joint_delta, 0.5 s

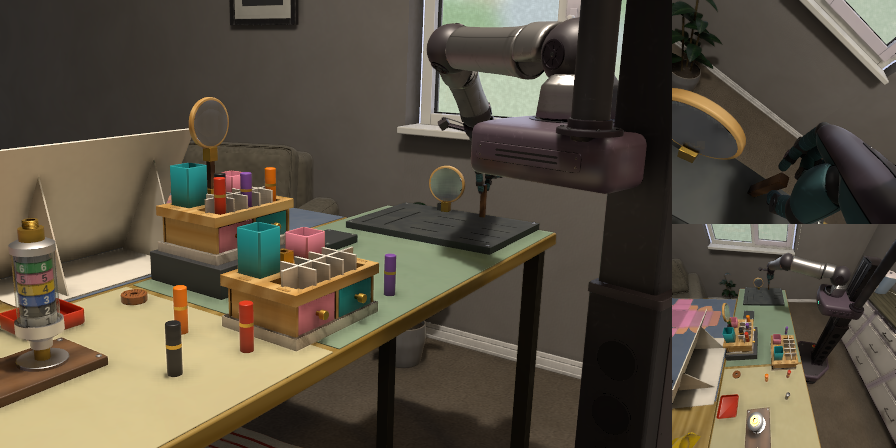R joints 14 89 -56 53 50 29 27, 592 -468 82, 0 0 -100, 24 -97 -1, 13, tips 15 27 124, 16 68 125, 6 43 74, -10 40 66, -22 39 60. Torso joints 842. Base. Camera -599 1088 452, 73 -64 -24, -65 -76 1

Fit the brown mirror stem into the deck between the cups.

R501503501499500497501489t500508500i500493500m500500500r500500500l500500500 B500500500
